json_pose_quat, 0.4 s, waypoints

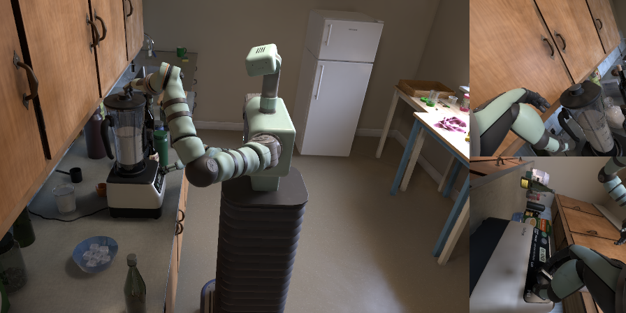R 405 -60 159, 90 0 -43, 21 87 45, 27, tips 14 20 104, 18 59 105, 3 59 105. L 448 165 577, 16 -44 -88, -88 34 -33, 60, tips 13 -3 105, 17 -75 105, 4 -76 105. Base. Camera 212 1310 1036, -7 -86 -50, -100 4 7
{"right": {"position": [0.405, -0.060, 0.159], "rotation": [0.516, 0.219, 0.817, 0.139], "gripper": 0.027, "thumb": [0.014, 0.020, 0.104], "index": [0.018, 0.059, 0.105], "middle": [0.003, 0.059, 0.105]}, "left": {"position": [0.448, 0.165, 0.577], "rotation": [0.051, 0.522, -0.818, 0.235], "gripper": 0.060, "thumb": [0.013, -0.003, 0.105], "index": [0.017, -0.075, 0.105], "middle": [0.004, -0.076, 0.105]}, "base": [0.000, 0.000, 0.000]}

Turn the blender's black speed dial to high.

{"right": {"position": [0.405, -0.060, 0.158], "rotation": [0.518, 0.208, 0.818, 0.134], "gripper": 0.031, "thumb": [0.014, 0.017, 0.104], "index": [0.018, 0.062, 0.105], "middle": [0.003, 0.061, 0.105]}, "left": {"thumb": [0.013, -0.002, 0.105]}}
